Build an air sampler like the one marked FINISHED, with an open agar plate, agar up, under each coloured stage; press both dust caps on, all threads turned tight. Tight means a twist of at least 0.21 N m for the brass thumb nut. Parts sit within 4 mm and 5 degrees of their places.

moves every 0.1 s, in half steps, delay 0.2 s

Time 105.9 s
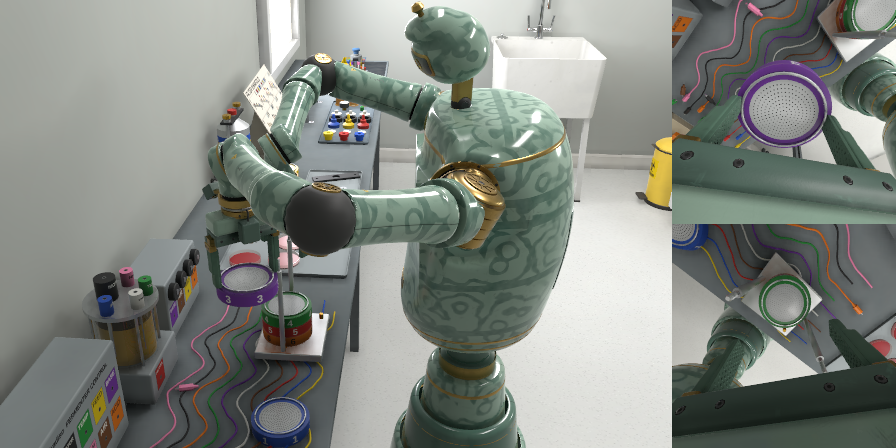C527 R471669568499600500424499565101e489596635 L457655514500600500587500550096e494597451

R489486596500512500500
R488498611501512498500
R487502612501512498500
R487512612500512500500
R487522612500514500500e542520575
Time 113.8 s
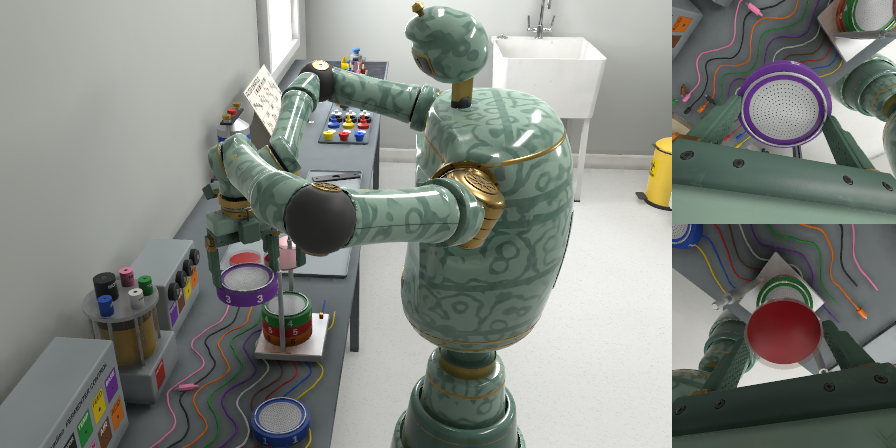C527 R471680567500600500423500564087e488600634 L457655514500600500587500550096e494597451

R502574501
R502552501
R500532500
R500514500
hold
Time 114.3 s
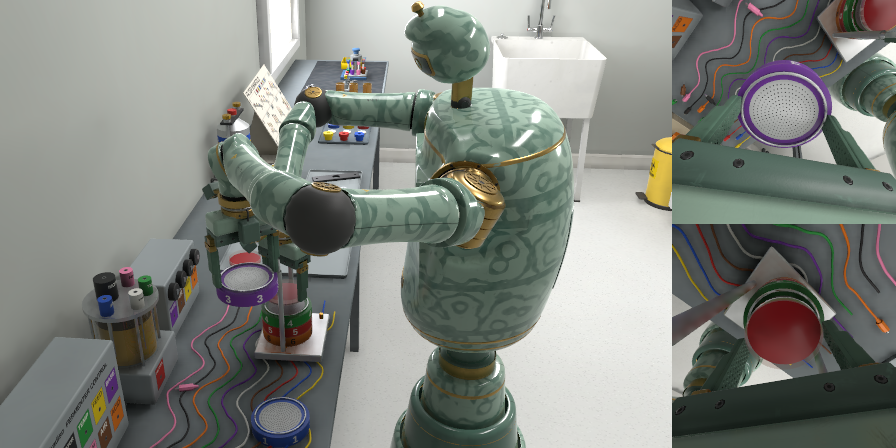C527 R471700567500600500423500564087e486614632 L457655514500600500587500550096e494597451

hold
hold
R502508501
R503518500
R503520500
R503516500
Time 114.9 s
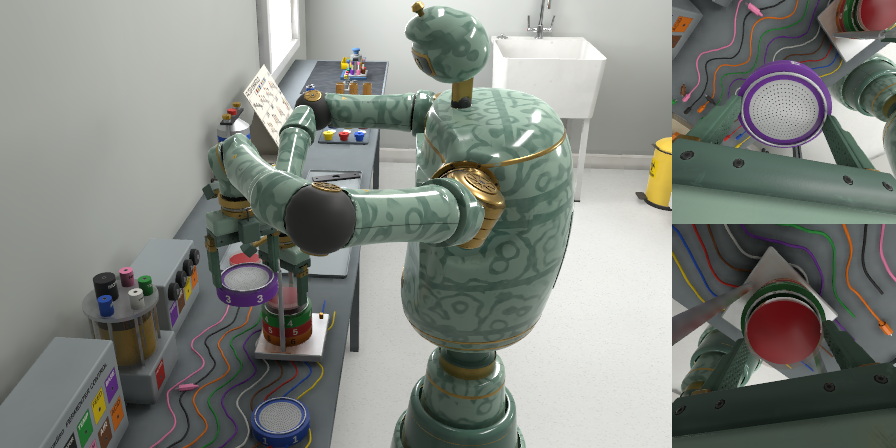C527 R471702567500600500423500564087e486616632 L457655514500600500587500550096e494597451

R503510500
hold
hold
R502500501500500500510
hold
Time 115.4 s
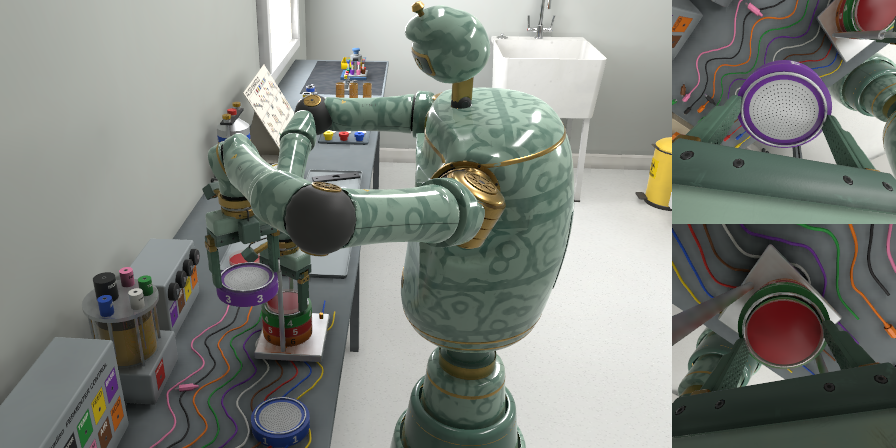C527 R471705567500600500423500564087e486619631 L457655514500600500587500550096e494597451

hold
hold
R500492500
R500480500
R500458500
R501432498
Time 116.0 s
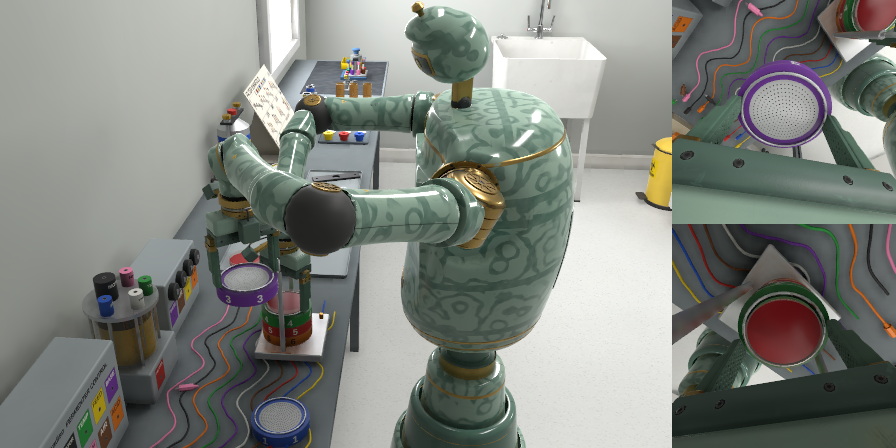C527 R471704567500600500423500564097e486619631 L457655514500600500587500550096e494597451

R503410500
R503396500
R503392500
R502390501
R500400510501502498508 L502498507
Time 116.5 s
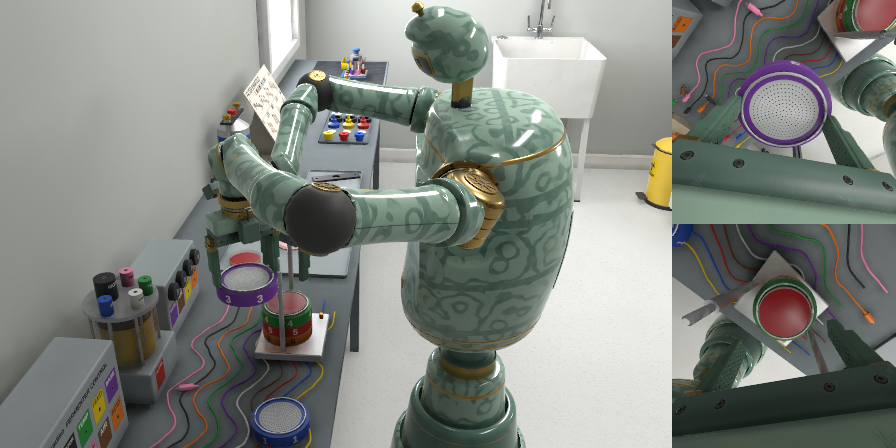C527 R471683567499600500423500564097e487606634 L457655514500600500587500550096e494597451

R497420528501506498500 L505498516
R490446555500512500500 L508498536
R484472583500522500500 L513496559
R480488602500528500500 L519496579
R480494609500528500500 L521498593
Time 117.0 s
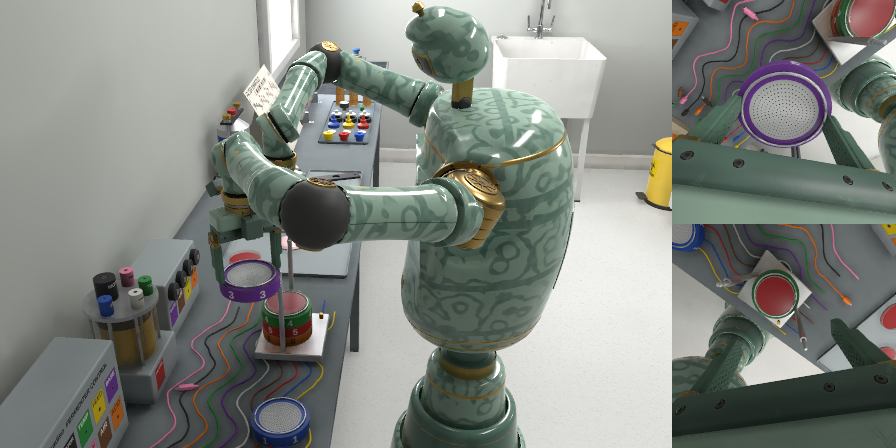C527 R469662575499600500428499569105e492591640 L458655519500600500587500550096e492596454

R481496607501528498500 L522498598
R480496609501528498500 L524498599
R480494609500528500500 L524498599500498503500
R481494607500528500500 L522498598
R480494609503530500500e544502555 L523496594
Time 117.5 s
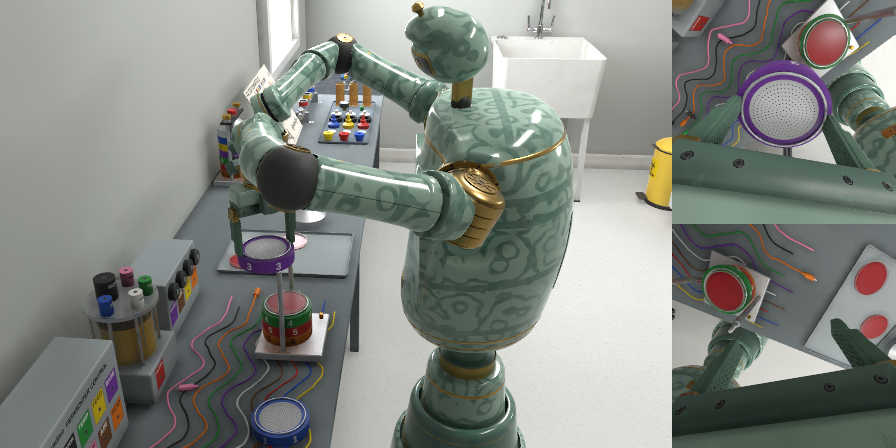C527 R464661604500600500448500586105e502591662 L464655544500600500586500550096e483591473

R479494606502528501500e541500545 L520498584
R479494606500528500500 L516498566
R481494607500528500500 L511498545
R479494606503528500500 L507498525
R479494606503528500500
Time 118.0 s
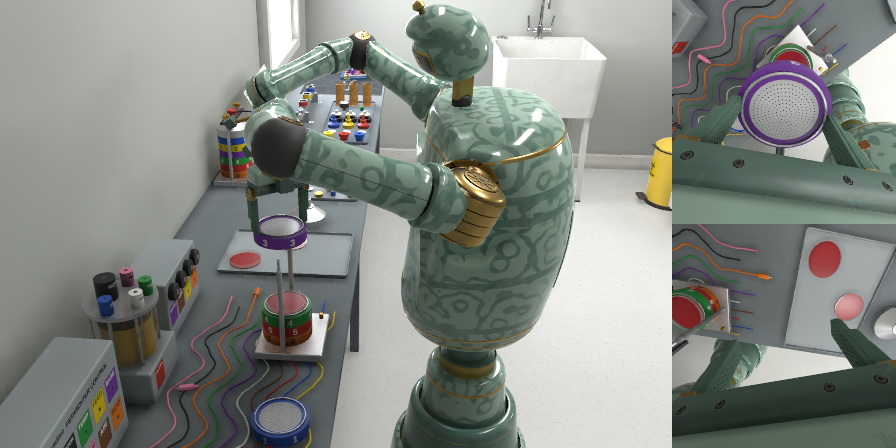C527 R458659633500600499473501596105e513592676 L469655567500600500586500551096e478588494

R479494606500528500500 L500498500
R482494606500528500500
R481496607502528501500
R479494606502528501500
R480494602502528501500
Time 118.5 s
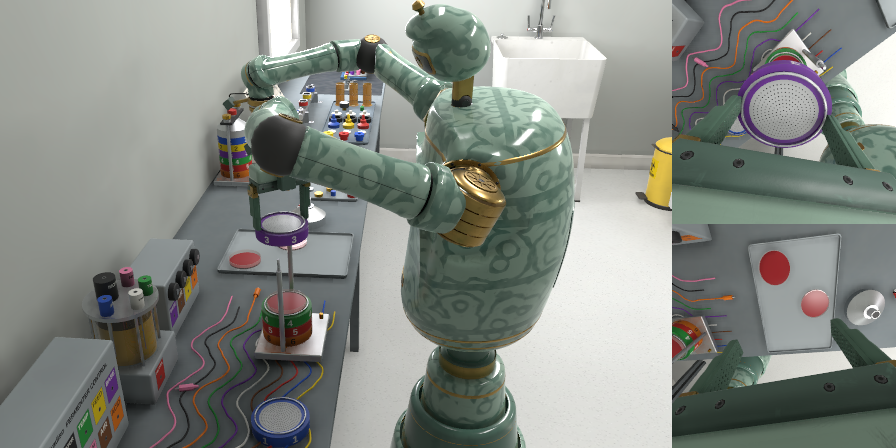C527 R452658661500600499499501600105e521596684 L469655569500600500586500551096e478588497

R481494593502526501500
R486496577503520500500
R491496550502514501500
R494496525
R497498508502502501500
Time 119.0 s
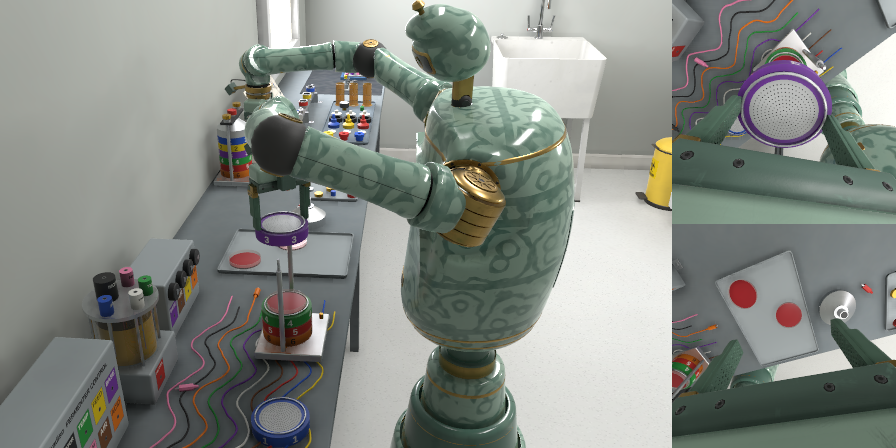C527 R447657686500600500521500598105e520599684 L469655569500600500586500551096e478588497

hold
hold
hold
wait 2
R501498498 L502498497
hold
